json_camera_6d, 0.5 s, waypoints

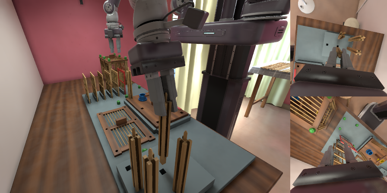R -183 -286 827, 3 90 43, 97 8 -23, 34. L 41 22 267, 19 97 13, -86 23 -45, 17. Base. Camera 1137, -3 -90 -43
{"right": {"position": [-0.183, -0.286, 0.827], "rotation": [0.245, -0.419, 0.874, 0.969, 0.080, -0.234], "gripper": 0.034}, "left": {"position": [0.041, 0.022, 0.267], "rotation": [0.471, 0.022, -0.882, -0.861, 0.231, -0.454], "gripper": 0.017}, "base": [0.000, 0.000, 0.000]}

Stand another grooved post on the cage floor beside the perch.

{"right": {"position": [-0.183, -0.286, 0.828], "rotation": [0.245, -0.419, 0.874, 0.969, 0.080, -0.234], "gripper": 0.034}, "left": {"position": [0.067, -0.101, 0.424], "rotation": [0.477, -0.069, -0.876, -0.863, 0.154, -0.482], "gripper": 0.000}, "base": [0.000, 0.000, 0.000]}
